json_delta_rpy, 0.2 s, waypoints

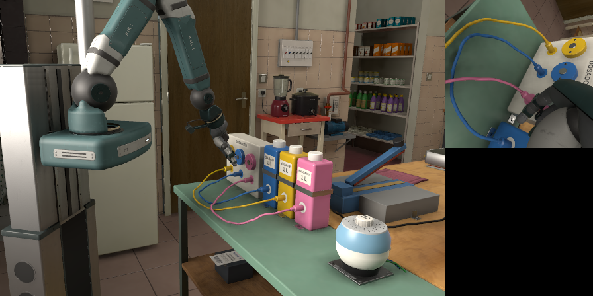R 378 286 168, 59 -21 -78, -16 91 -37, 41, tips 15 8 124, 15 85 125, 7 44 74. Base. Camera 605 -914 488, -21 95 -22, 98 22 1

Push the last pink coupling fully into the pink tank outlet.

{"arm": {"position": {"x": -3.8, "y": -3.7, "z": 6.6}, "rotation": {"roll": 1.7, "pitch": 1.2, "yaw": -3.5}, "thumb": {"thumb_x": 0.0, "thumb_y": -0.7, "thumb_z": 0.0}, "index": {"index_x": 0.3, "index_y": 0.1, "index_z": -0.7}, "middle": {"middle_x": 0.0, "middle_y": 0.2, "middle_z": -0.6}}, "base": {"forward": 0.3, "left": 0.0, "turn_left": 0.0}}
